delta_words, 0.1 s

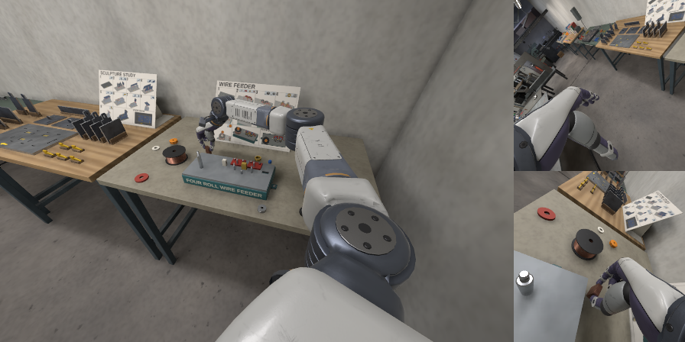R -216 439 694, 0 100 -2, -88 1 48, 10, tips 15 30 124, 15 66 125, 7 43 68, -10 40 60, -21 40 54. L -591 -65 -114, 0 100 0, 81 0 -58, 96, tips 15 12 123, 21 -106 124, 4 -106 125, -13 -107 122, -28 -104 102. Base. Head -55 40. Camera 509, 0 64 77, 100 0 0

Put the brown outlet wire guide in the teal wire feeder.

R right 34 up 54 near 20 tipnear 3 ccw 3 close 10t501514496i502486496m500500497r500501497l500501498 L right 1 near 1 B500500500 E500500
